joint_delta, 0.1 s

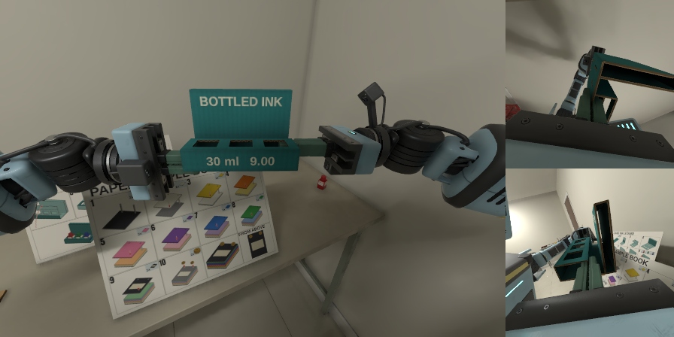R joints 121 56 -87 109 -2 36 106, 472 -73 377, 1 100 2, 100 -1 -8, 2. L joints 119 54 -85 113 -5 33 18, 450 47 365, -4 -100 0, 8 -1 100, 2. Torso joints 429. Base. Head -3 30. Camera 192 -5 503, 86 -4 -51, -5 -100 0

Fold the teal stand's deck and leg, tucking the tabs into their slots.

R496491500482502522500499 L488499511498507501484498
